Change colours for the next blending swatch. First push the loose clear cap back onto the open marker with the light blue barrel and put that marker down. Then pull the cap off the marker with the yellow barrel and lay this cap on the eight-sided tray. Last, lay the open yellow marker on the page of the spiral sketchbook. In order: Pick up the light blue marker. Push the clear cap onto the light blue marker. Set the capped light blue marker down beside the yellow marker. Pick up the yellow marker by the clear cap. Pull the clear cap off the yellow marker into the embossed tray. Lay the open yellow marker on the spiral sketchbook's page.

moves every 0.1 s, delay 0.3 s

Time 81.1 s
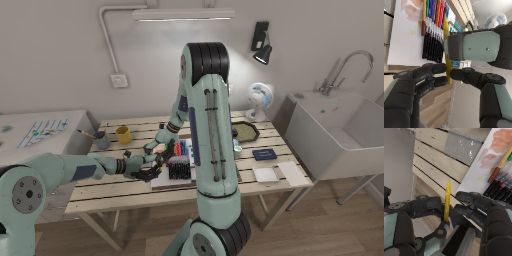C542 R456673377449582473572558538027t500475659i515524660m485524661e507546344 L464674365572558538551418527004t500515658i515489660m485489659e423570277

Ri500495500m500494500
Rt500502500i500495500m500494500
Rt500503500i500495500m500494500
Rt500504500i500495500m500494500
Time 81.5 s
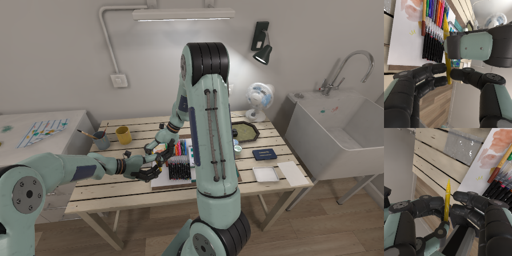C542 R456673377449582473572558538015t500481659i515518660m485518661e507546344 L464674365572558538551418527004t500515658i515489660m485489659e423570277

Rt500504500i500495500m500494500
Rt500499499i500495500m500499499
Rt500500499i500499500m500498499
Rt500504497i500498498m500496497
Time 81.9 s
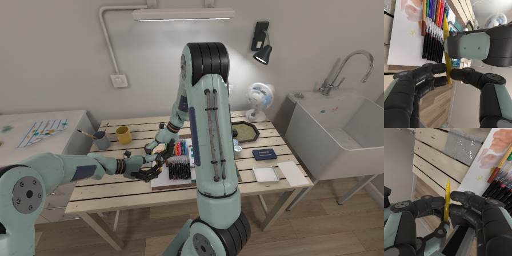C542 R456673377449582473572558538006t500484659i515513660m485512661e507546344 L464674365572558538551418527004t500515658i515489660m485489659e423570277

Rt500507497i500497498m500494497
Rt500508496i500495497m500493496
hold
Rt500507496m500493496
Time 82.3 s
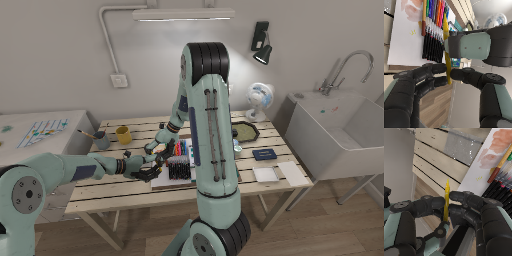C542 R456673377449582473572558538005t500484659i515511660m485511661e507546344 L464674365572558538551418527004t500515658i515489660m485489659e423570277

hold
Rt500507497i500495497
hold
Rt500505498m500493497 Lt500490495i500511494m500509495
Rt500503499i500497498m500495498 Lt500496498i500504498m500503498
Lt500501500i500500501m500499500
Li500499500
Rt500503499i500498500m500496498 Lt500501500
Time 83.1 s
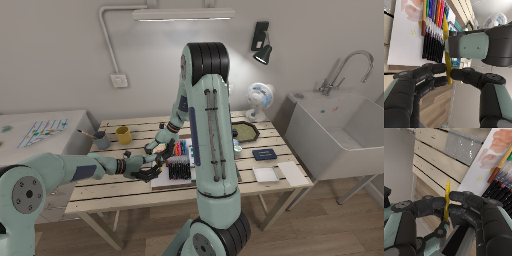C542 R456673377449582473572558539003t500485658i515510660m485510661e507546344 L464674365572558538551418527004t500515658i515489660m485489659e423570277

Li500499499m500499499
Lt500503499i500498499m500497499
Lt500507500i500492500m500491500
Ri500498499 Lt500512500i500487499m500489500
